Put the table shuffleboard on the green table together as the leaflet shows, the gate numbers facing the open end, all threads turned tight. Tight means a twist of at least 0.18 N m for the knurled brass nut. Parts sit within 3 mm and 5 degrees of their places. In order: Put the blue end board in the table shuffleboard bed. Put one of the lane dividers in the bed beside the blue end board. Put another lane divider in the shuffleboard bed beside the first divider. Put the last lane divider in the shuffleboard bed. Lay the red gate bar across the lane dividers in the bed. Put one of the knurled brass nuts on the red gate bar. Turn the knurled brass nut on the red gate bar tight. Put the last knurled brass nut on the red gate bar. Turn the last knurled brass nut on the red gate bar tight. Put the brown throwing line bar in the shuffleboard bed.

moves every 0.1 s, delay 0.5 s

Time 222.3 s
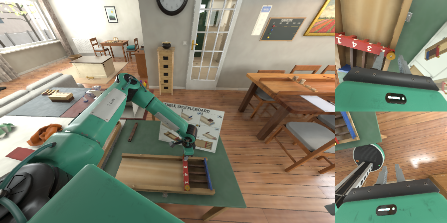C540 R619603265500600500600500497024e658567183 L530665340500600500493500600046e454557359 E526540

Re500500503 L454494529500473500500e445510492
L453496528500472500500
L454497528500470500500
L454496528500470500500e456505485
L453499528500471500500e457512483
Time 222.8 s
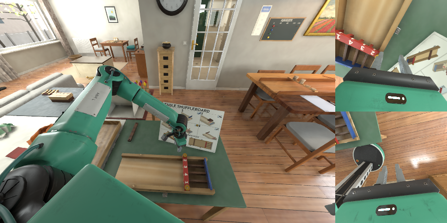C540 R619603265500600500600500497024e658567183 L513656351500600500461500592046e431552358 E526540

L452500528500472500500
L453501528500473500500
L454502528500475501500
L454503528501479501500
L454503528501484500500e479501486
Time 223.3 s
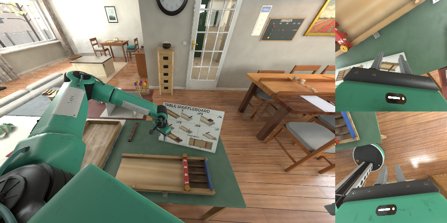C540 R619603265500600500600500497024e658567183 L488654367500600500418500558046e405556350 E526540

L454504527500491500500e483501488
L454506527e488503491
L454509527e490506493
L456510527e493505495
L460514524501500500500e498506498
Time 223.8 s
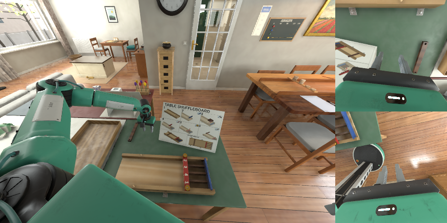C540 R619603265500600500600500497024e658567183 L466655381500600500402500519046e392558342 E526540

L466517519e502507502
L480516510
L494513503
L500507499
L501502499
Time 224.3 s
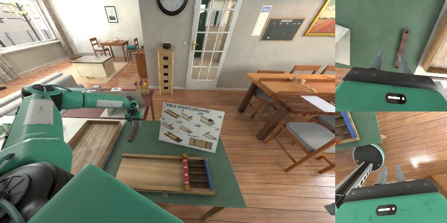C540 R619603265500600500600500497024e659567183 L441660396500600499401500511046e385560337 E526540

hold
hold
hold
hold
hold
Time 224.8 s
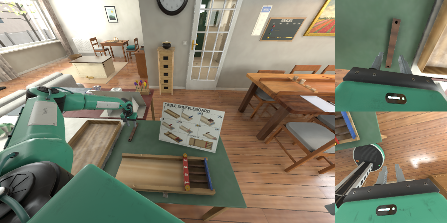C540 R619603265500600500600500497024e659567183 L432667402500600500401500511046e385562337 E526540

L501499498
hold
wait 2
L500505499
L499512499
L499519498
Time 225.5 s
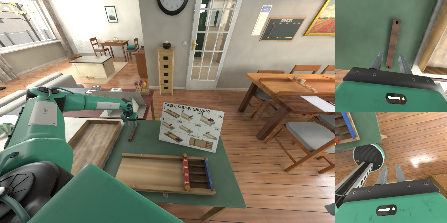C540 R619603265500600500600500497024e659567183 L432668402500600500401500511046e386562337 E526540

L499523499
L499524499
L500522499
L499516499
L500509499
L500504499
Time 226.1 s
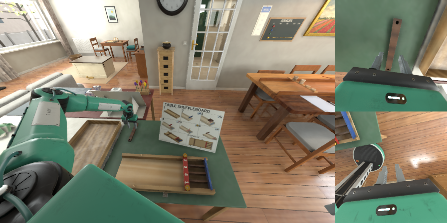C540 R619603265500600500600500497024e659567183 L432674401500600500401500511046e388566339 E526540

L500500499
hold
L500498499500499500460
L500499499500499500460
L500499499500500500467
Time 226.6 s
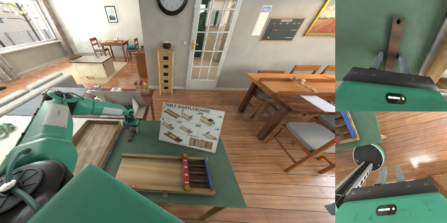C540 R619603265500600500600500497024e659567183 L432683401500600500401500511046e391569341 E526540

hold
hold
hold
L500493499
L500487498
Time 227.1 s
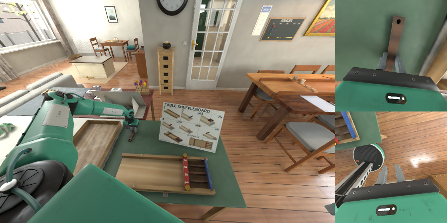C540 R619603265500600500600500497024e659567183 L432684401500600500401500510023e391570341 E526540

L501480496
L502475492
L506473478
L511475465
L514477457500499500500
L515480454
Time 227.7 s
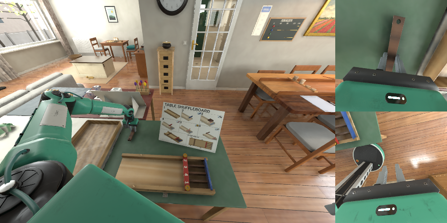C540 R619603265500600500600500497024e659567183 L432679401500600500401500510023e389567339 E526540

L516482452499499500500
L516484452499499500500
L516486452
L516488450500499500500
L516490451
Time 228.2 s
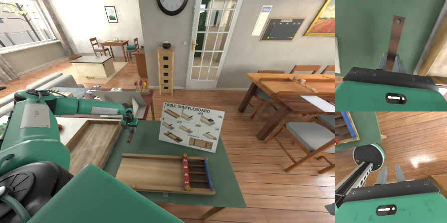C540 R619603265500600500600500497024e659567183 L438666383500600501400500509023e378562330 E526540

L516491450499499500500
L516493450
L516495450499499500500
L517499450500499500500
L516503451500499500500
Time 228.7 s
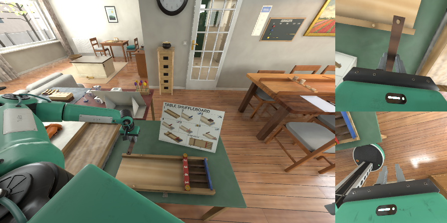C540 R619603265500600500600500497024e659568183 L447659357500600501400500507023e371562323 E526540

L513511459
L510518469
L505517482
L501513493
L500507499
